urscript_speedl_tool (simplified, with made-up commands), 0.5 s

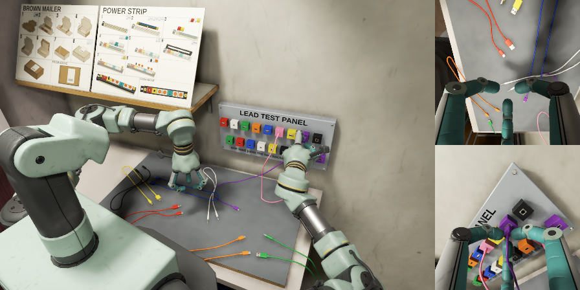R 247 549 809, 34 2 94, 14 99 -7, 15, tips 0 -16 133, 14 8 133, -13 8 133. L -129 657 732, 0 100 0, -13 0 99, 28, tips 0 22 132, 20 -12 133, -19 -11 132. Base. Camera 799, -3 56 83, 100 6 0

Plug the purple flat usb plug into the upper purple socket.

right: speedl(in_tool([0.000, -0.001, 0.000, 0.00, 0.00, 0.00]), a=5)
right: rq_move(250)
right: set_thumb([0.000, 0.019, -0.001])
right: set_index([-0.002, -0.002, -0.001])
right: set_middle([0.015, -0.010, 0.000])
left: speedl(in_tool([0.000, 0.000, 0.000, 0.00, 0.00, 0.00]), a=5)
left: rq_move(205)
left: set_thumb([0.000, 0.000, 0.000])
left: set_index([0.000, 0.000, 0.000])
left: set_middle([0.000, 0.000, 0.000])
set_base([0.000, 0.000, 0.000])
